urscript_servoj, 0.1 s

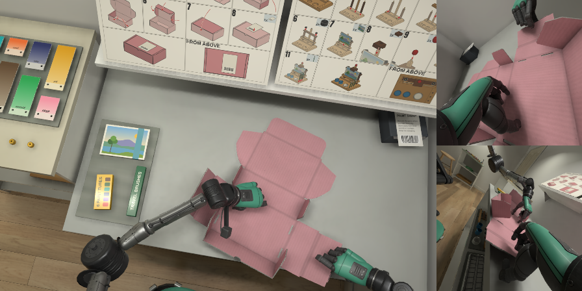R joints 38 52 -30 78 116 -77 -84, 499 -250 823, 4 38 -93, 10 92 38, 30, tips 16 16 107, 16 78 108, 6 43 74, -10 41 66, -22 39 59. L joints 57 25 -51 82 63 -64 -20, 570 25 817, 0 -1 -100, -51 86 -1, 42, tips 15 -7 124, 15 -83 125, 7 -43 73, -10 -41 65, -21 -39 58. Torso joints 226. Base. Camera 369 44 2018, 27 12 -95, 40 -92 0
servoj([0.6604, 0.9076, -0.5224, 1.3660, 2.0231, -1.3403, -1.4644]) # right
rq_move(177) # right
set_thumb([0.016, 0.016, 0.107]) # right
set_index([0.016, 0.078, 0.108]) # right
set_middle([0.006, 0.043, 0.074]) # right
set_ring([-0.010, 0.041, 0.066]) # right
set_little([-0.022, 0.039, 0.059]) # right
servoj([0.9887, 0.4298, -0.8929, 1.4359, 1.0954, -1.1196, -0.3552]) # left
rq_move(145) # left
set_thumb([0.015, -0.007, 0.124]) # left
set_index([0.015, -0.083, 0.125]) # left
set_middle([0.007, -0.043, 0.073]) # left
set_ring([-0.010, -0.041, 0.065]) # left
set_little([-0.021, -0.039, 0.058]) # left
set_torso([0.226])
set_base([0.000, 0.000, 0.0000])

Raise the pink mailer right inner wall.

servoj([0.6694, 0.8838, -0.5331, 1.4044, 2.0165, -1.3072, -1.4221]) # right
rq_move(176) # right
set_ring([-0.010, 0.040, 0.065]) # right
servoj([0.9784, 0.4242, -0.9016, 1.4133, 1.0929, -1.1092, -0.3689]) # left
rq_move(139) # left
set_index([0.015, -0.088, 0.126]) # left
set_middle([0.007, -0.043, 0.072]) # left
